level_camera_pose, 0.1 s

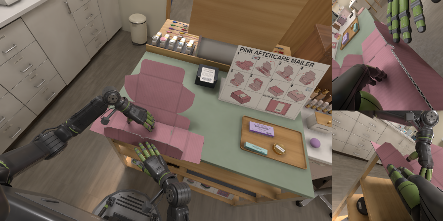R -38 722 176, -20 96 21, -53 -29 80, 29, tips 56 104 75, 27 143 97, 0 153 103, -28 142 99, -40 123 85. L -92 715 378, 4 100 9, -95 1 33, 96, tips 16 12 123, 21 -106 124, 5 -109 124, -13 -107 121, -28 -104 102. Base. Camera 1580, 5 83 55, 100 -5 0
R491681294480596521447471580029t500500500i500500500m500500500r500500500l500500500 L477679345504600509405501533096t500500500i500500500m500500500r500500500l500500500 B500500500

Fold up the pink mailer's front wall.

R493682286473594523446466577029i500499501m504501499r499496504 L476682343498600509406495534090t499500500m506512504
